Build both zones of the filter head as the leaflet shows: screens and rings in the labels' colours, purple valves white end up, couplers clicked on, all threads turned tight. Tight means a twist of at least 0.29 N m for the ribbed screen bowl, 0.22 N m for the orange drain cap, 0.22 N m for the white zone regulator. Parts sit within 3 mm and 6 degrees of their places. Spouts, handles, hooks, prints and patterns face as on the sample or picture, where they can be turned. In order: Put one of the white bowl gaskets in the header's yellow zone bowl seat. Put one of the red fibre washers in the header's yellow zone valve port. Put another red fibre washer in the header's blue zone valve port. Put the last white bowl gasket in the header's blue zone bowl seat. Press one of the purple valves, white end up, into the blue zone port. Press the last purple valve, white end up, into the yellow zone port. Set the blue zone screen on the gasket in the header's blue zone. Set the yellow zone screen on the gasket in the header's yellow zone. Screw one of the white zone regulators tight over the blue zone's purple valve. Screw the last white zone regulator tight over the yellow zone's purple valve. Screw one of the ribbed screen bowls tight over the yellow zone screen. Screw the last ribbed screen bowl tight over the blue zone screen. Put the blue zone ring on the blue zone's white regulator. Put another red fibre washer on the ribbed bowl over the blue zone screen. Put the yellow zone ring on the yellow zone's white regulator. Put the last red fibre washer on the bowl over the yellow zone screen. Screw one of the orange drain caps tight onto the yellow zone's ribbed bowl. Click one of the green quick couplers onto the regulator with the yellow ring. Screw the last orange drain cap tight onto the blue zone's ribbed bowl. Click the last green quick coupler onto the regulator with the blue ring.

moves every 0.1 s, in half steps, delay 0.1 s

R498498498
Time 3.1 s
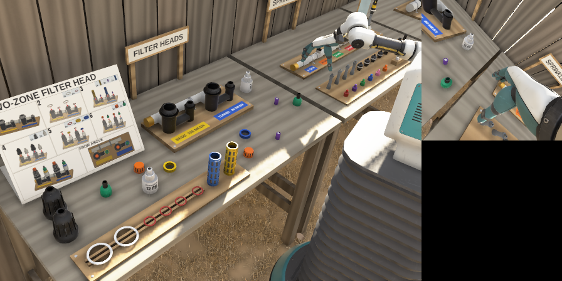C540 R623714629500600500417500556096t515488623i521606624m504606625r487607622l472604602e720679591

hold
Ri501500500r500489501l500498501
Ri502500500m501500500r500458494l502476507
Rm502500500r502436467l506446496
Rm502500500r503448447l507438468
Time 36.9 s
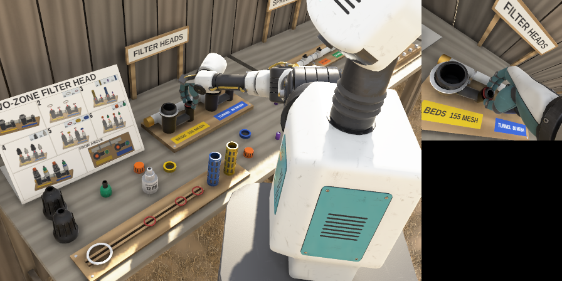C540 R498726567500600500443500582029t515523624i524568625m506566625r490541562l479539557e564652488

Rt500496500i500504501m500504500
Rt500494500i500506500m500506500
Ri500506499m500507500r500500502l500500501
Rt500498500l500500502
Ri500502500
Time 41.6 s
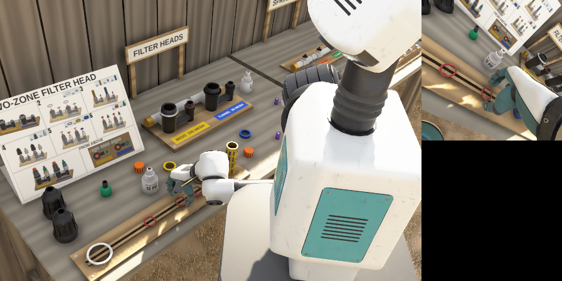C540 R496742465500600500430500572044t515519624i524577625m506578625r490541565l479539559e592685433

Rr500500501l500500501
Rt500498500i500499500m500498500
R500502498i500499500
hold
Rt500504500i500495500m500496500
R500498498
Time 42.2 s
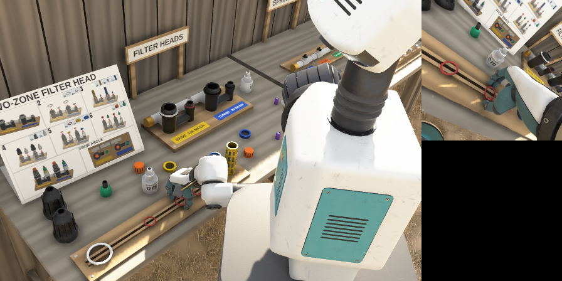C540 R496744465500600500430500572042t515519624i524576625m506576625r491541566l479539560e592685433

R500496498m500496500
Rt500504500i500496500m500496500
R498496498t500499500i500500501m500501500
Rt500502500i500499500m501500500r500500499l500500499
Rr499500498l500500498
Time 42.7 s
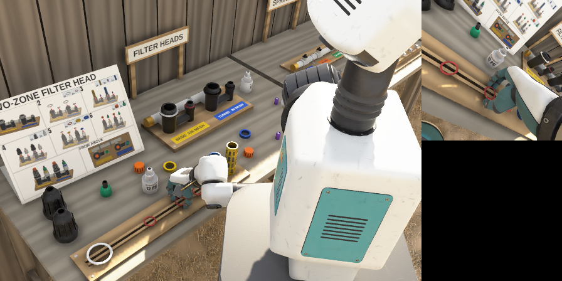C540 R496743465500600500430500572034t515522624i524571626m506572625r491541566l479539560e592685433

Ri500498499m500498500r499500497l500500497
Rt500502500
hold
Rt500503499
R498492500
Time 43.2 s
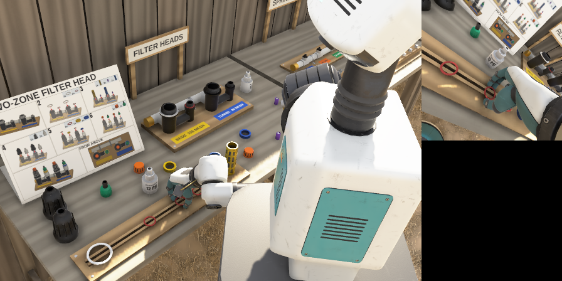C540 R496743465500600500430500572032t515524625i524570625m506571625r490540563l478539557e592685432

R496470509
R491446523t500502500
R481444551
R472456576502500498500
R467466591
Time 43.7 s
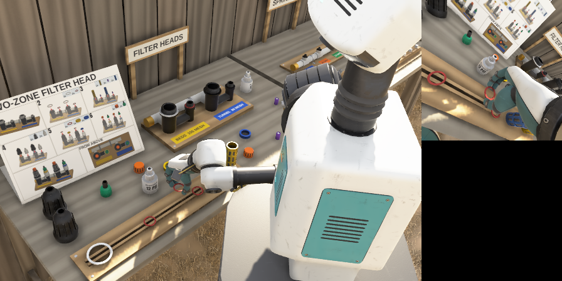C540 R494734473500600500430500572032t515524624i524570625m506571625r490540563l478539557e592682444

R468472595
R468474593
R469476591
R473478580
R479482560
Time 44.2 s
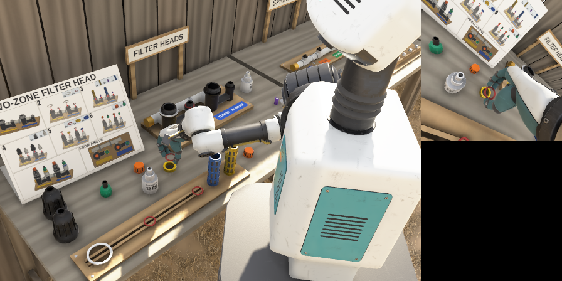C540 R486728498501600500430500572032t515524624i524570625m506571625r490540563l478539557e584667473

R487488532
hold
R500498498
hold
hold
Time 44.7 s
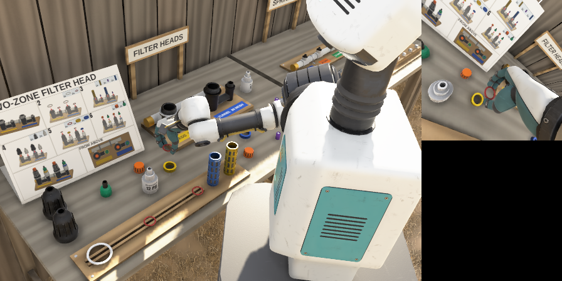C540 R484726504500600500430500572032t515524624i524570625m506571625r490540563l478539557e580662479

hold
hold
R500500498
hold
R500498498
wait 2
B501497496
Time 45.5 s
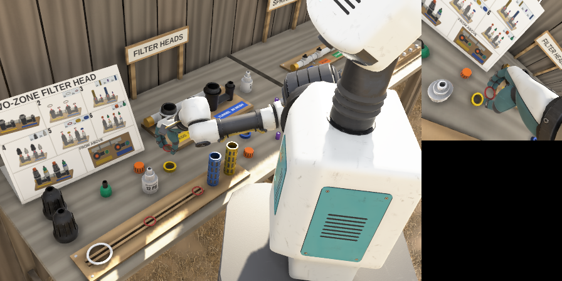C540 R484726504500600500430500572032t515524624i524570625m506571625r490540563l478539557e580662478

B504488484
B507476467
B510464451
B512456440
B512452434
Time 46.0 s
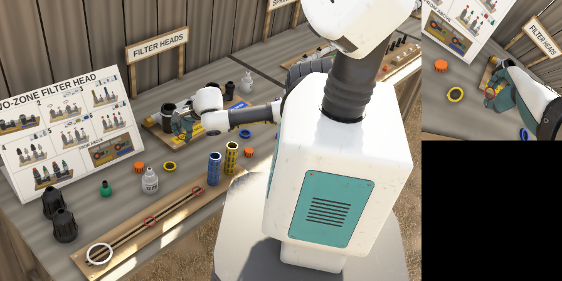C540 R500726527501600500441500581032t515524624i524570625m506571625r490540563l478539557e592662489

B512451433
B512455437
R500492492 B510464449
B507473461
B504485479
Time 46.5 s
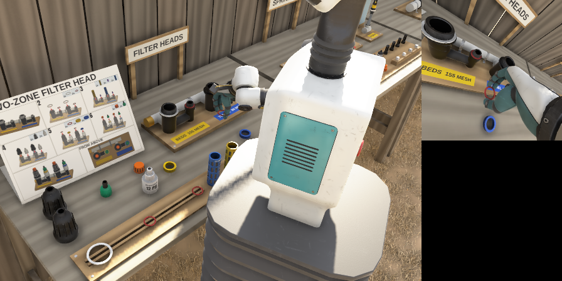C540 R530727558500600500458500591032t515524624i524570625m506571625r490540563l478539557e611662500

hold
hold
hold
hold
hold
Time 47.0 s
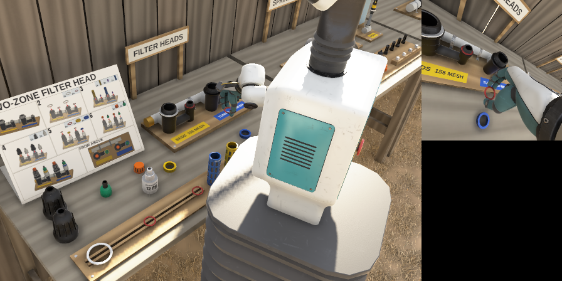C540 R533726559501600501460500592032t515524624i524570625m506571625r490540563l478539557e615662501

hold
hold
hold
hold
hold
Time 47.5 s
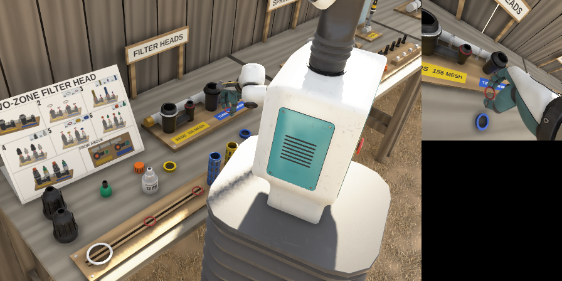C540 R534726560500600500460500592032t515524624i524570625m506571625r490540563l478539557e615662502

R499476525
R502456553
R502442573
R502442582
R500452592
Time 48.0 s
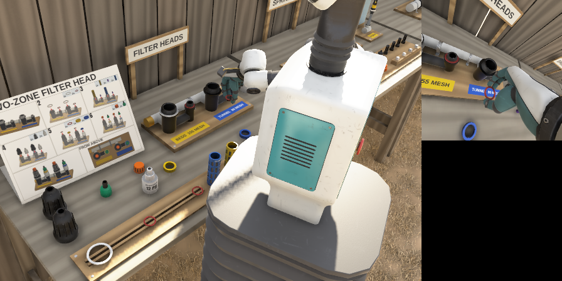C540 R534718572501600500460500592032t515524624i524570625m506571625r490540563l478539557e615650511

R501470596
R504494600
R505518593
R501540567
R498546537
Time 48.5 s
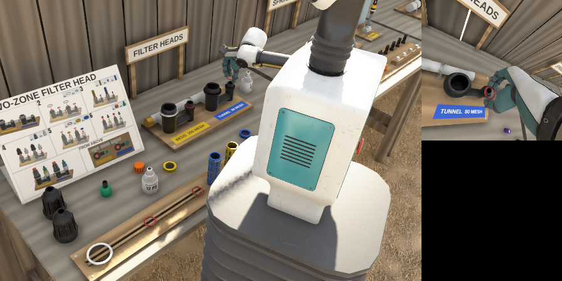C540 R535716597500600499460501592032t515524624i524570625m506571625r490540563l478539557e602655515

R497530515502500500500
hold
R501498496t499502499
hold
hold
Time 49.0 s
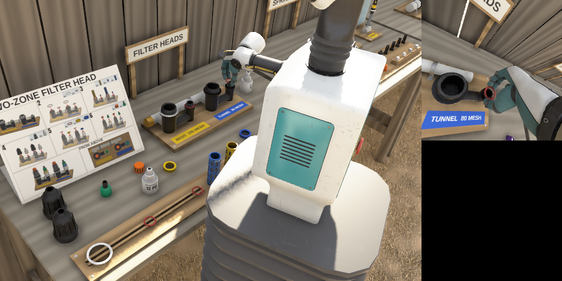C540 R535721601500600500460500592032t515524624i524570625m506571625r490540563l478539557e593662514

hold
hold
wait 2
R502500498
R502506500
R500506500
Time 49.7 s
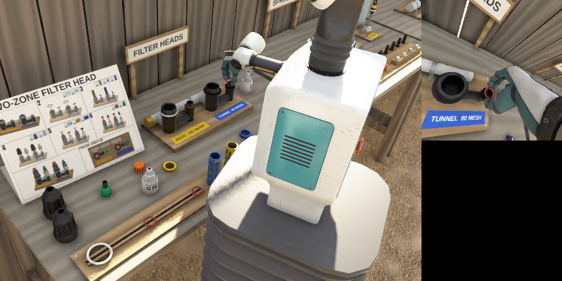C540 R535722601500600500460500592032t514524624i524570625m506571625r490540563l478539557e593662514

R500504502
R500500502
R500500500
R502502498
R502504498
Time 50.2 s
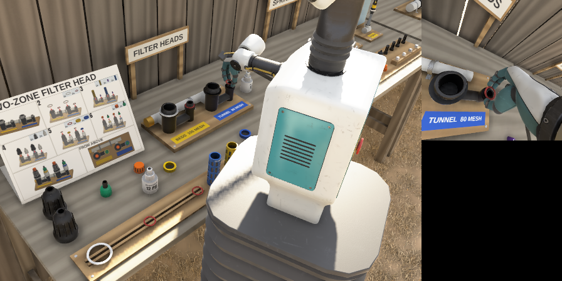C540 R536724602500600500460500592032t514524624i524570625m506571625r490540563l478539557e591663513

R502506498t501502500
R499508496
hold
Rm500498499
R500496498
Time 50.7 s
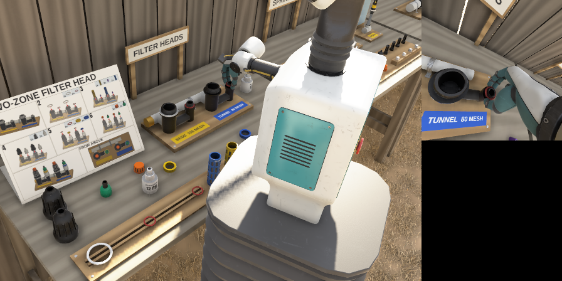C540 R536726602500600500460500592031t515525624i524570625m506571625r490540563l478539557e590664513

hold
Rm500498500
hold
hold
hold
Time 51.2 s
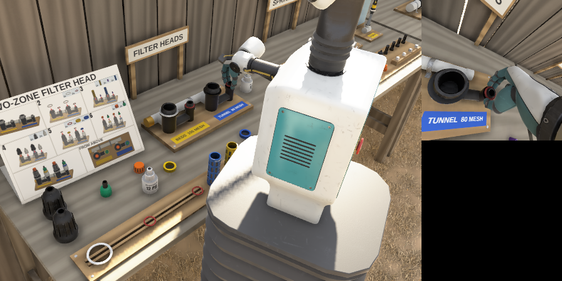C540 R536726602500600500460500592031t515524624i524570625m506571625r490540563l478539557e590664513

hold
hold
R502494498t500501500m500499500
R502492498t500501500i500500501m500499500
Rt500498500i500502500m500502500
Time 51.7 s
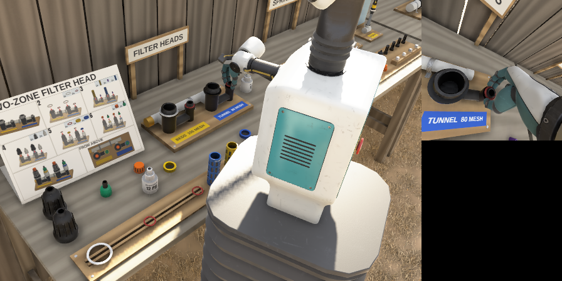C540 R536726602500600500460500592031t515524624i524570625m506571625r490540563l478539557e590664513

R499496496t500496500i500504500m500504500
hold
Rt500497500r500500501l500500501
Rt500498500i500502500r500500502l500500502
Rt500498500
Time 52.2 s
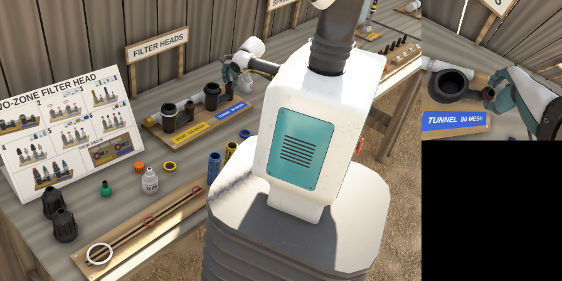C540 R536726602500600500460500592039t515520624i524574625m506575625r490540563l478539557e590664513

R499490496500502500500t500494500i500506500m500505500r500500502
R497466486500514500500t500482500i500517500m500517500l501500501
R492440473500530500500t500481500i500518500m500518500
R482438447500546500500
R474450422500560500500
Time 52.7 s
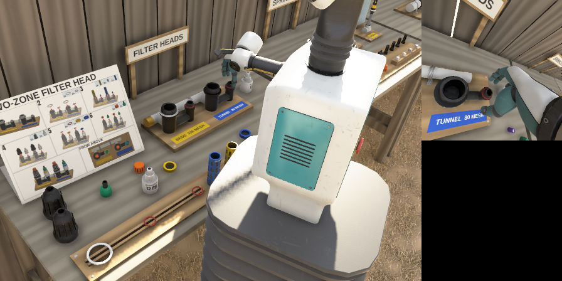C540 R535718598500600500474500597074t515503624i524591625m506591626r490540566l479539559e594662513

R469466407500566500500
R466476403500564500500i500501500
R465488399498548498500
R464498395498528498500
R464510395500512498500
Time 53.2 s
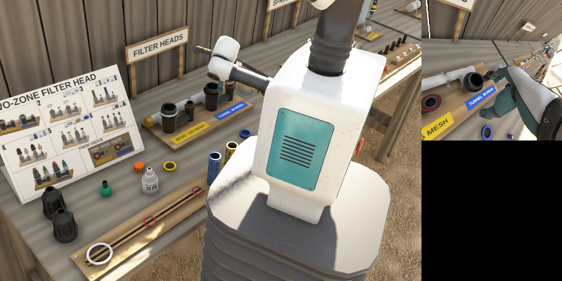C540 R527711574500600500525500597080t515499624i524594625m506594625r490540566l479539559e587674504

R464518397
R471518410
R478514429498500500500
R485508460
hold
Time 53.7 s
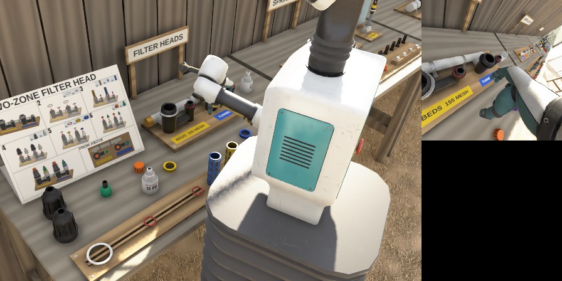C540 R519715551500600500528500596080t515499624i524594625m506594625r490540566l479539559e578687485

hold
hold
hold
hold
B500502501
B501509505
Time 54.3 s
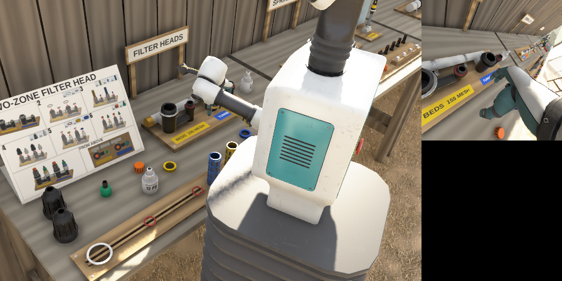C540 R519716551500600500528500596080t515499624i524594625m506594625r490540566l479539559e577687484

B501519510
B502530516
B503539520
B503548525
B503555529
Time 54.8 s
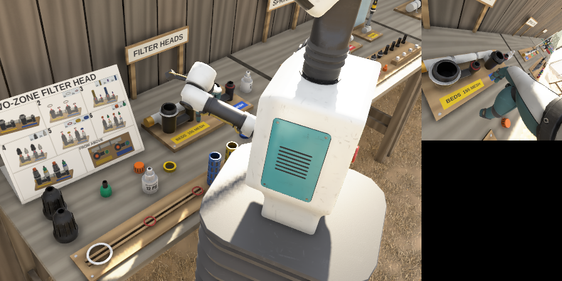C540 R507716539500600500523500597080t515499624i524594625m506594625r490540566l479539559e568688474

B503561532
B503565534
B503567535
B503568536
B503568536
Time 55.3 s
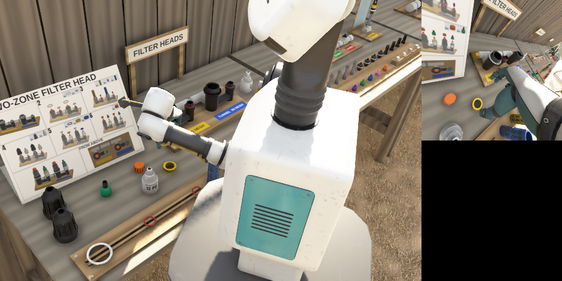C540 R476716502500600500512500599080t515499624i524594625m506594625r490540566l479539559e545687446

B503567535
B503563533
B503558530
B503552527
B502544523
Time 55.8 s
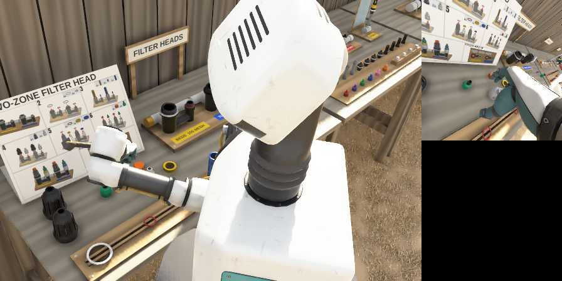C540 R449715461500600500499500600080t515499624i524594625m506594625r490540566l479539559e525687414

B502535519
B502524513
B501514507
hold
hold
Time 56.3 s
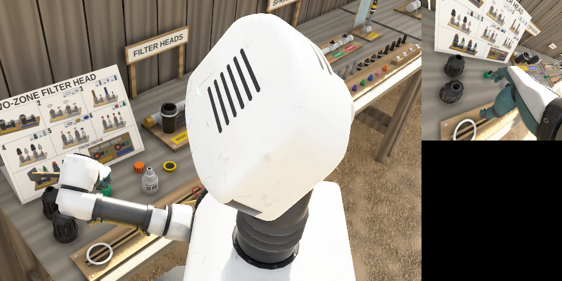C540 R438715439500600500493500600080t515499624i524594625m506594625r490540566l479539559e517687397

hold
hold
hold
hold
hold
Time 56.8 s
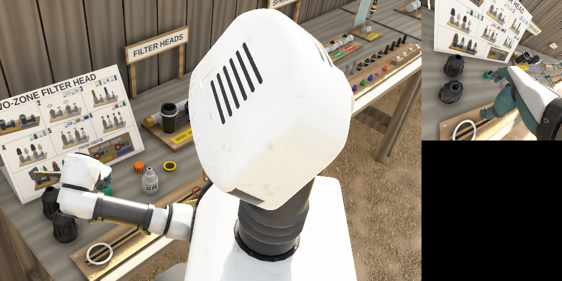C540 R439716440500600500493500600080t515499624i524594625m506594625r490540566l479539559e517687397

hold
hold
R507518476500476500500
R514538454500452500500
R519550440500442500500
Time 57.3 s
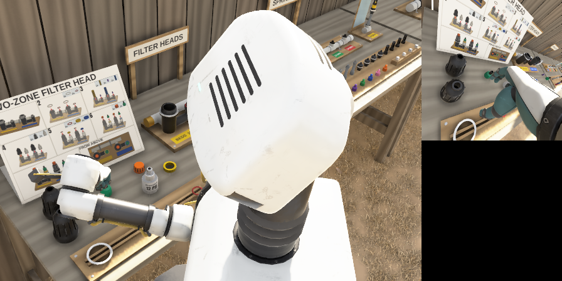C540 R439717438500600500486500599080t515499624i524594625m506594625r490540566l479539559e519688396

R518552436500438500500
R519552438500436500500
R519554438498436502500
R516548445498442502500
R514542452500450500500
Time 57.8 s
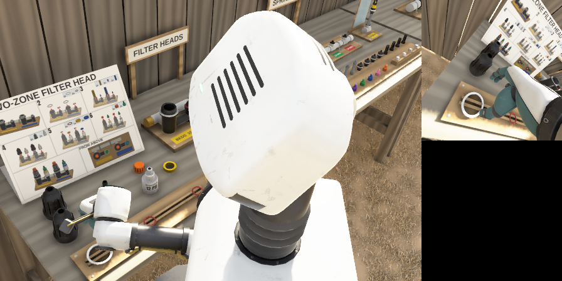C540 R444732422500600500435500576080t515499624i524594625m506594625r490540566l479539559e539689389

R506522472500470500500
R502508489
R498498498
hold
hold
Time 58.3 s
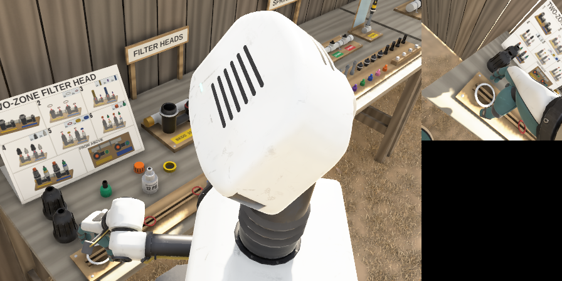C540 R446738416500600500419500558080t515499624i524594625m506594625r490540566l479539559e545688387

hold
R498498498
hold
hold
R498498498
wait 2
R500514498t501505501i500498501m500499500
R500530498r500500498l500500499
R500530498t500504500i500498500r501500500l500499500
R498520498m500499500r500500499l500500499
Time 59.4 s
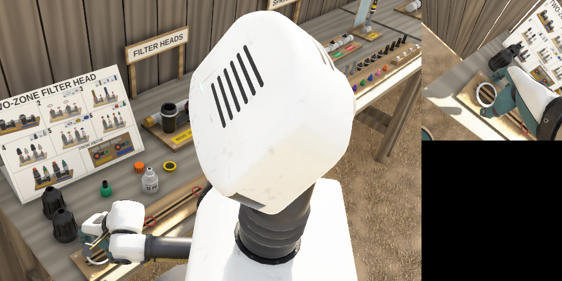C540 R446741416500600500419500558076t515502625i524593626m506593625r490540565l479539559e544689386

R498510498r500500499l500500498
Rt500498500m500499500r500500501l500500501
hold
hold
R503498497t500505500i500495500m500495500
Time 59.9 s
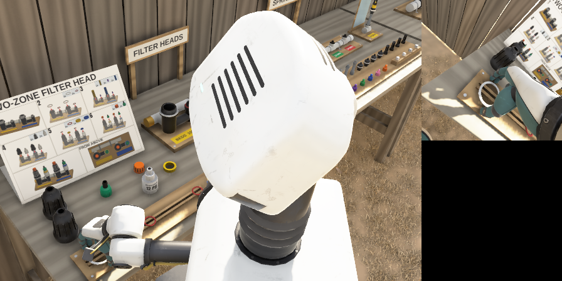C540 R446744416499600500419499558075t515502624i524592625m506592625r490540566l478539560e544689385

R506494499t500505500
Ri500495500m500495500
Rt500504500i500495500m500495500
Ri500499500m500498500r500500499l501500499
Rt500504500i500499500m500498500r500500498l501501498
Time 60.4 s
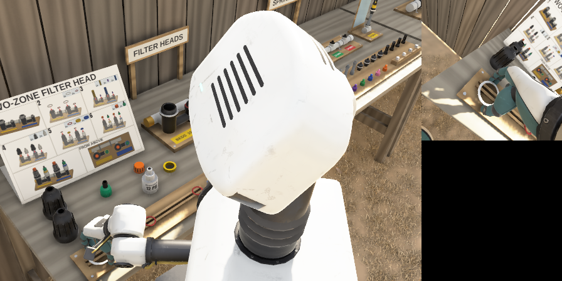C540 R447743416500600500419500558063t515508624i524585625m506586625r490540566l478539560e545689385

Rt500504500i500499500r500500497l501500497
Rm500498500l500500498
Ri500498500r500501498l500500498
Rm500497500
R498492498r500501499l500501499
R497466503
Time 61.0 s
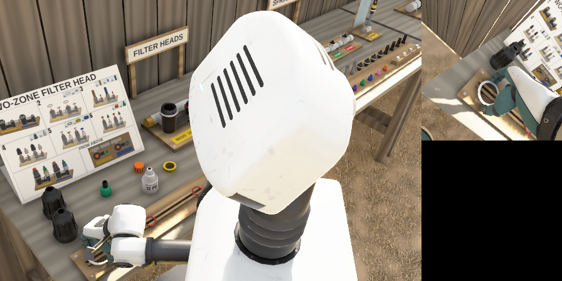C540 R446743416500600500419500558062t515509624i524585625m506585625r490541562l479539556e545689385

R492436510
R482422531
R471424552
R463434570
R458448579500500498500
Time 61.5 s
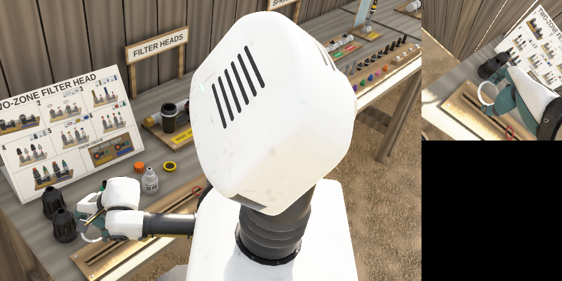C540 R442727424500600500419500558062t515509624i524585625m506585625r490541562l479540556e543685398

R454456584
R455462582
R461466572
R470472556
R484484530
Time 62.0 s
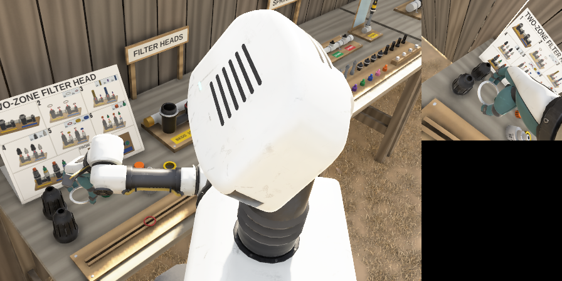C540 R431717446501600499419501558062t515509624i524585625m506585625r490541562l479540556e532673419

hold
R502498498500500500500
hold
hold
hold
B499499500
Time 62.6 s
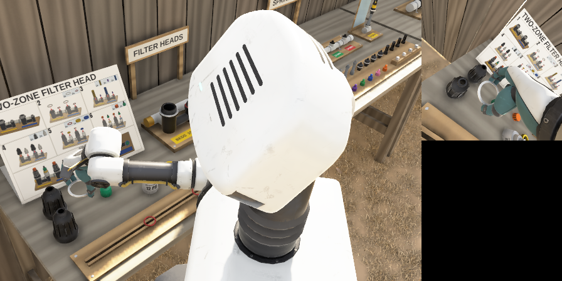C540 R430716449501600499419501558062t515509624i524585625m506585625r490541562l479540556e529672421

B497497500
B495494500
B493491500
R502496500 B491489500
B489487500
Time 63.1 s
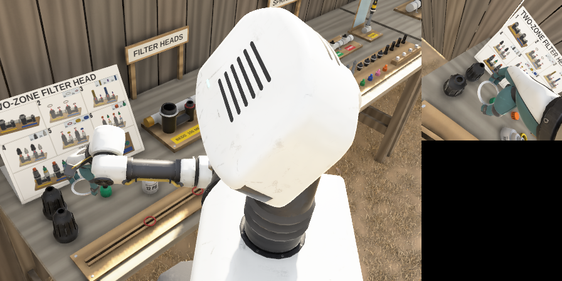C540 R432716451501600499419501558062t515509624i524585625m506585625r490541562l479540556e531672423

B488485500
B486483500
B484481500
B482478500
B480476500
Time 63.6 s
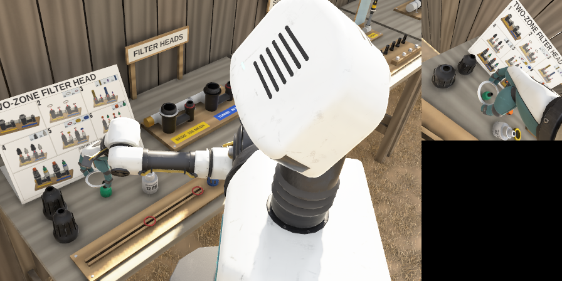C540 R440716459501600499419501558062t515509624i524585625m506585625r490541562l479540556e539672431

B479475500
B477473500
B476471501
B475470501
B474469500
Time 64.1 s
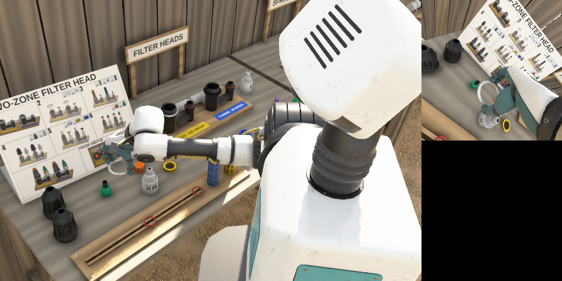C540 R454716472501600499419501558062t515509624i524585625m506585625r490541562l479540556e552672444

B473468500
B472467500
B472466500
B471465500
B471465500
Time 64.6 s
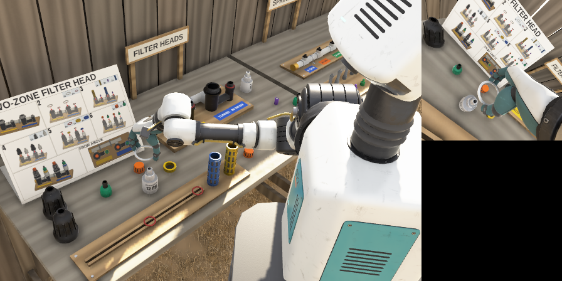C540 R470716488501600499419501558062t515509624i524585625m506585625r490541562l479540556e568672459

B471465500
B470464500
B470464501
B470465501
B471465500
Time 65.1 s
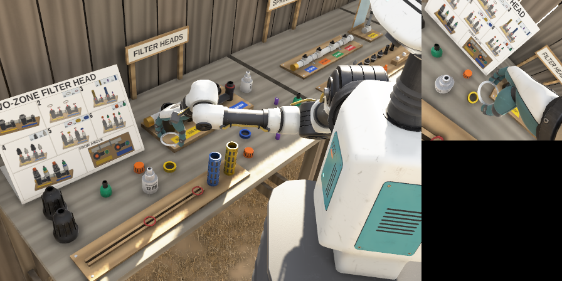C540 R488716506501600499419501558062t515509624i524585625m506585625r490541562l479540556e586672477

B472466500
B472465500
B472467500
B473468500
B474469500
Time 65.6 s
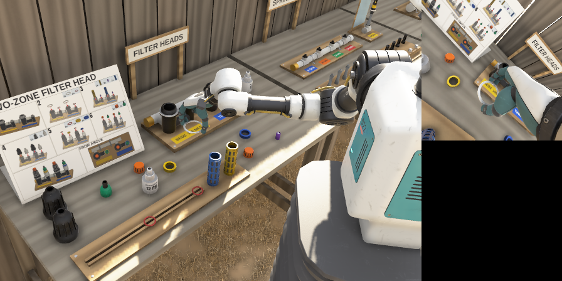C540 R505716522501600499419501558062t515509624i524585625m506585625r490541562l479540556e603672494

B475470500
B476472500
B478474500
B479475501
B481477501
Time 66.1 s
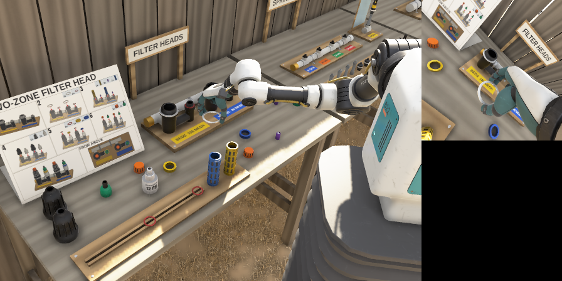C540 R519716536501600499419501558062t515509624i524585625m506585625r490541562l479540556e618672508

B482478500
B484480500
B486483500
B488486500
B490488500
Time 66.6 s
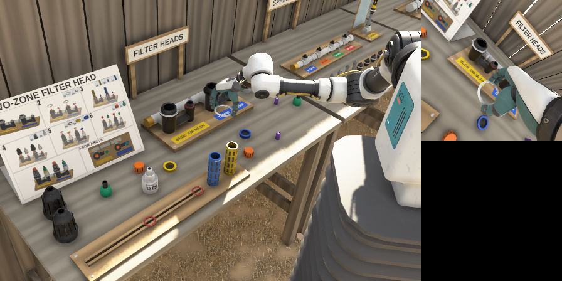C540 R529716546501600499418501558062t515509624i524585625m506585625r490541562l479540556e628672518

B491490500
B493492500
B495494500
hold
hold
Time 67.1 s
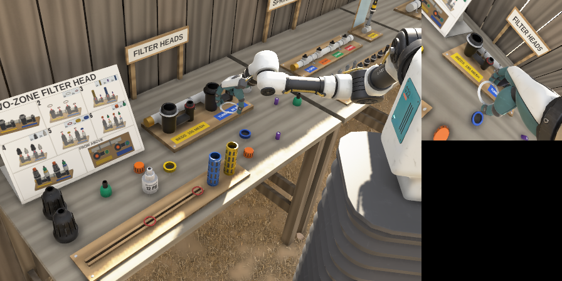C540 R533716550501600499418501558062t515509624i524585625m506585625r490541562l479540556e632672523

hold
R486488528
R473480562
R464476586
R462482593
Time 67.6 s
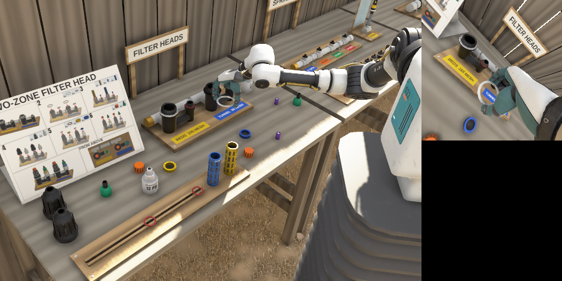C540 R529714558501600499418501558062t515509624i524585625m506585625r490541562l479540556e629670525

R459484598502500502500
R460490593
R469506571
R480520546
R490518519
